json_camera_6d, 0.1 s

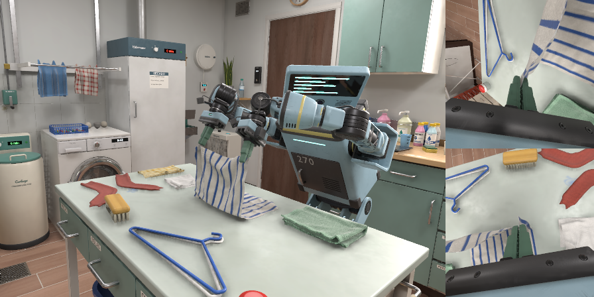R -77 -25 1214, -43 89 -16, -65 -18 74, 1. L 69 36 1044, -30 90 -32, 63 44 64, 2. Base. Camera 1300, 3 -98 -20
{"right": {"position": [-0.077, -0.025, 1.214], "rotation": [-0.632, -0.421, -0.650, -0.647, -0.175, 0.742], "gripper": 0.001}, "left": {"position": [0.069, 0.036, 1.044], "rotation": [-0.715, 0.004, 0.699, 0.629, 0.440, 0.641], "gripper": 0.002}, "base": [0.000, 0.000, 0.000]}

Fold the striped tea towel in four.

{"right": {"position": [-0.064, -0.020, 1.226], "rotation": [-0.634, -0.418, -0.651, -0.647, -0.176, 0.742], "gripper": 0.003}, "left": {"position": [0.083, 0.042, 1.055], "rotation": [-0.711, 0.001, 0.703, 0.630, 0.445, 0.636], "gripper": 0.000}, "base": [0.000, 0.000, 0.000]}
